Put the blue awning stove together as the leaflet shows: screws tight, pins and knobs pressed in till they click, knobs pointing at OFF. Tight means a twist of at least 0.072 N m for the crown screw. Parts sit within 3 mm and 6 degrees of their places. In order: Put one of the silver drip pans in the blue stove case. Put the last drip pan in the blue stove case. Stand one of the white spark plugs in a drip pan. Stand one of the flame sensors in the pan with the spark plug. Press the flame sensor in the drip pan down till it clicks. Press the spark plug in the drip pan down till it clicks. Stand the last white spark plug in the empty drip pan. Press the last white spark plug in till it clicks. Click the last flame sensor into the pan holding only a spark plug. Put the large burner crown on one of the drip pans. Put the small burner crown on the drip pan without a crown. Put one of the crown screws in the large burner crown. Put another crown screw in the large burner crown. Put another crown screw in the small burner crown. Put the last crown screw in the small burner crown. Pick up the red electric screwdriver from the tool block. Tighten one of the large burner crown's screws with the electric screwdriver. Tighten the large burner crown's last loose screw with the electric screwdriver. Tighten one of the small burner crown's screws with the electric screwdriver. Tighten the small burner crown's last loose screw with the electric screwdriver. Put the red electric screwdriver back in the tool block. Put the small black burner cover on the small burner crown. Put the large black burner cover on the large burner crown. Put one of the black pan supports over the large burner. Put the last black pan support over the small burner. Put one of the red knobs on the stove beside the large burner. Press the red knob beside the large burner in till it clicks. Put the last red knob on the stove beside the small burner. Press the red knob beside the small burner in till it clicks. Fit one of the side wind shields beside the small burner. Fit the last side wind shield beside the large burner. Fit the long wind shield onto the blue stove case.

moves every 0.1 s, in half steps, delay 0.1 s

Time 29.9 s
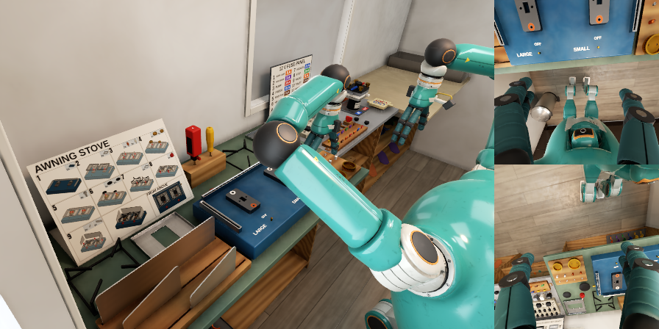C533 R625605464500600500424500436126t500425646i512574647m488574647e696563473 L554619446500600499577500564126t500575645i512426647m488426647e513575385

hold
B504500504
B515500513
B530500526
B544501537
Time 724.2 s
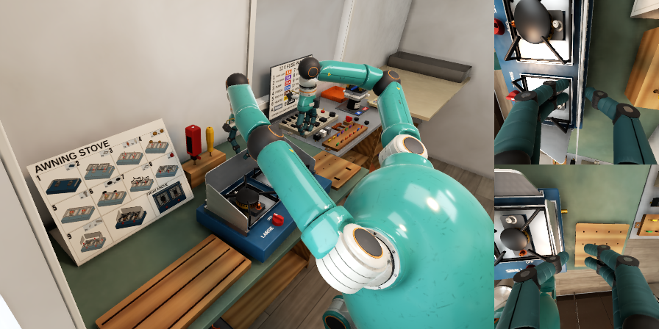C533 R555632515511599509558486580022t500480646i512519646m488519647e622588524 L500642486512599490423516562023t500520646i512481647m488481647e511595420

hold
hold
hold
Lt500494500i500505500m500506500
hold
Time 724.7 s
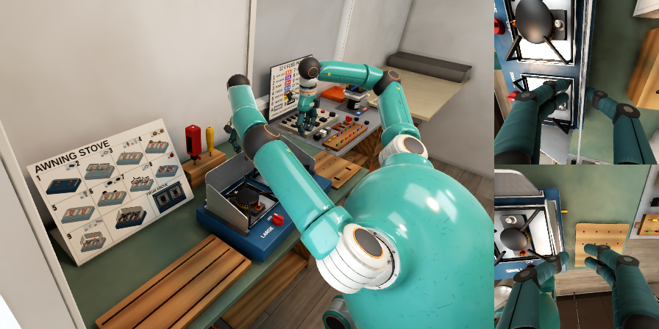C533 R555632515511599509558486580022t500480646i512519646m488519647e622588524 L501642485512599490423516562023t500521646i512481647m488481647e509593418

Lt500494500i500505500m500506500
Lt500494500i500506500m500506500
Lt500494500i500506500m500506500
Lt500494500i500506500m500506500
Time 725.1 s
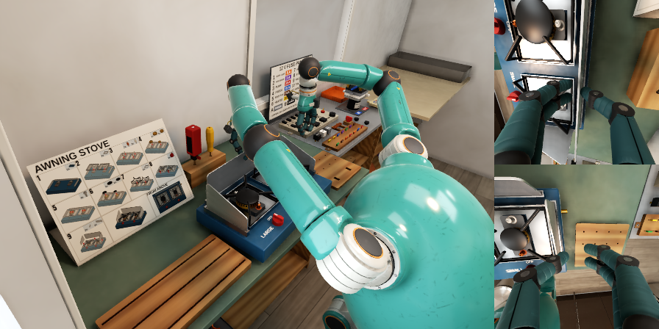C533 R555632515511599509558486580022t500480646i512519646m488519647e622588524 L501642485512599490423516562010t500514646i512486647m488487647e509593418

Lt500494500i500506500m500506500
Lt500495500i500506500m500505500
Lt500499499i500501499m500502499
hold
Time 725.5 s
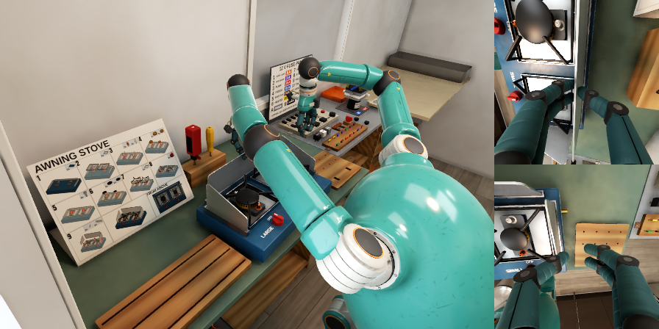C533 R555632515511599509558486580022t500480646i512519646m488519647e622588524 L501642485512599490423516562000t500509647i512492648m488492648e509593418

hold
Lt500498499m500501499
hold
Lt500499500
Lt500501500i500501500m500501500
Lt500502500i500499500m500499500
Lt500503500i500497500m500497500
Lt500504500i500495500m500495500
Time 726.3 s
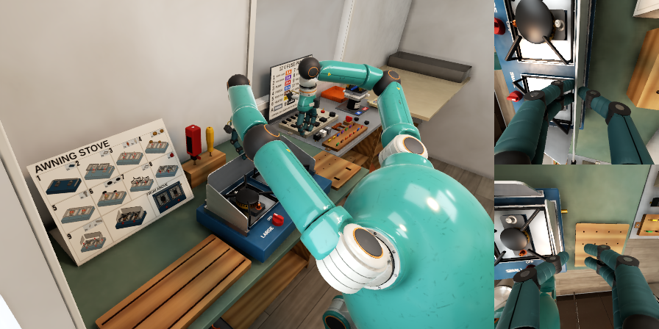C533 R555632515511599509558486580022t500480646i512519646m488519647e622588524 L501642485512599490423516562003t500511646i512491647m488491647e509593418

Lt500508500i500492500m500491500
Lt500508500i500492500m500491500
hold
hold
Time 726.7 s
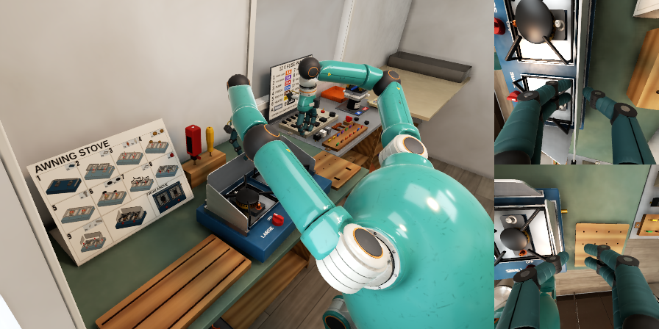C533 R555632515511599509558486580022t500480646i512519646m488519647e622588524 L501642485512599490423516562019t500519646i512483647m488483647e509593418

hold
hold
hold
hold
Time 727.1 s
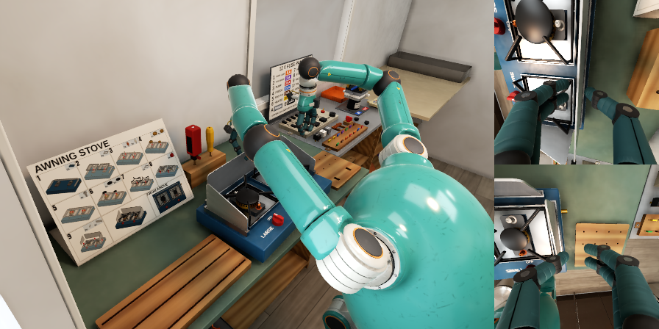C533 R555632515511599509558486580022t500480646i512519646m488519647e622588524 L501642485512599490423516562022t500520646i512481647m488481647e509593418

hold
L500492500
L500478500
L500468500
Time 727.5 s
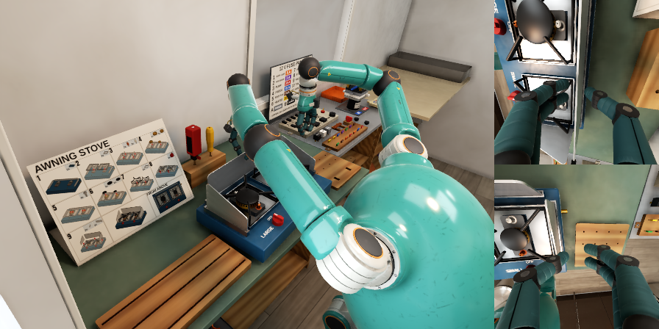C533 R555632515511599509558486580022t500480646i512519646m488519647e622588524 L501641485512599490423516562023t500520646i512481647m488481647e509593418

L500462500
L500470500
L502486500
hold
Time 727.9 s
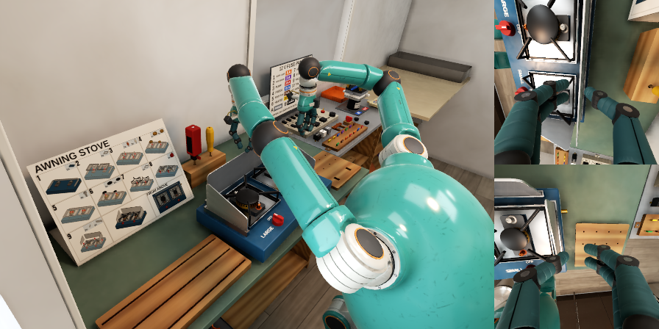C533 R555632515511599509558486580022t500480646i512519646m488519647e622588524 L501634485512599490423516562023t500520646i512481647m488481647e514592420

hold
hold
hold
L504488492500504502500t500496499i500502500m500503499
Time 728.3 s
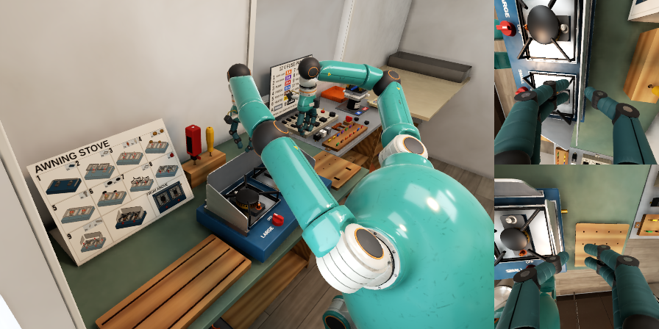C533 R555632515511599509558486580022t500480646i512519646m488519647e622588524 L501634485512599490423516562023t500520646i512481647m488481647e514592421

L508476482502510502500t500493497i500505498m500505498
L514482470504516502500t500497499i500502499m500502499
L518498460504520502500t500501500i500501500e444456440
L522506456504524502500i500499501m500499501e452460440
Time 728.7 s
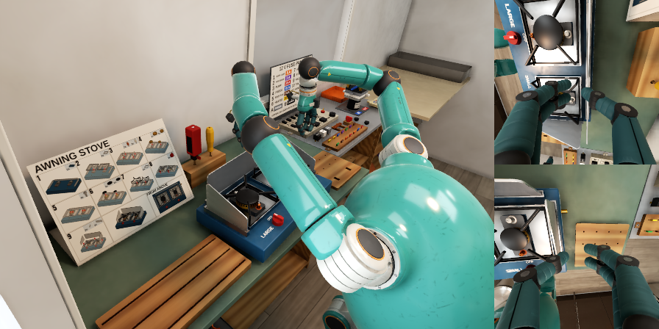C533 R555632515511599509558486580022t500480646i512519646m488519647e622588524 L503631480509599490429513569015t500516644i512484646m488484646e507586414

L526510448504528502500t500502501
L530514442504532504500
L528520442506534504500
L526524448506532502500
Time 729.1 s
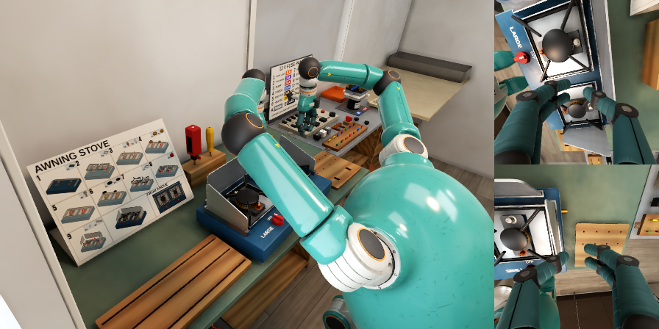C533 R555632515511599509558486580022t500480646i512519646m488519647e622588524 L509633469504600493446508584018t500518645i512483647m488483647e497578400

L524528452504530502500
L522532454504530502500
L522534456504530502500
L522536458504528502500
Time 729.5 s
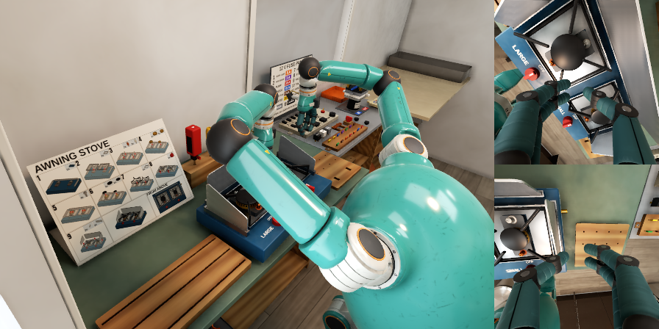C533 R555632515511599509558486580022t500480646i512519646m488519647e622588524 L513640458501600497467504594018t500518646i512483647m488483647e490577390

L518532464504524500500
L514528470504522500500
L508516482
L504506494500504500500
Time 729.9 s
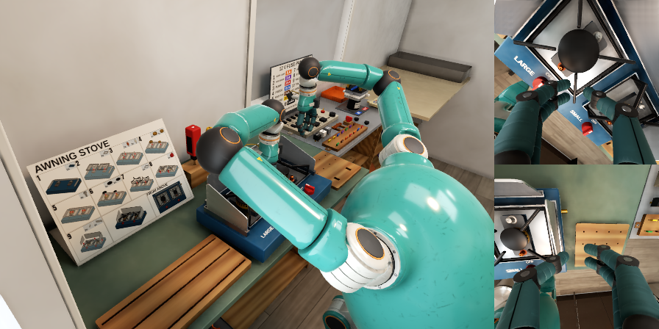C533 R555632515511599509558486580022t500480646i512519646m488519647e622588524 L517646451500600500484500599018t500518646i512483647m488483647e485579384

L500500500
hold
hold
L500520500
L500540500
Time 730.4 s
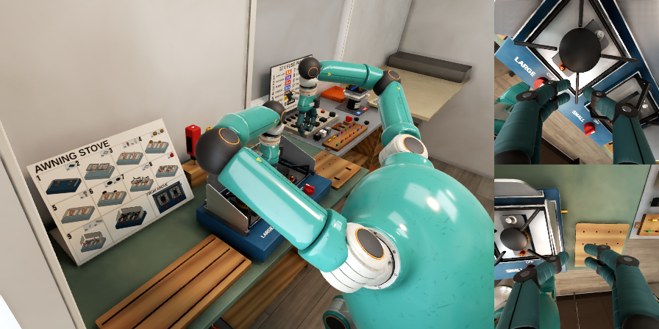C533 R555632515511599509558486580022t500480646i512519646m488519647e622588524 L517647451500600500484500599018t500518646i512483647m488483647e485579383

L500544500
L500534502e498510506
L502520500
hold
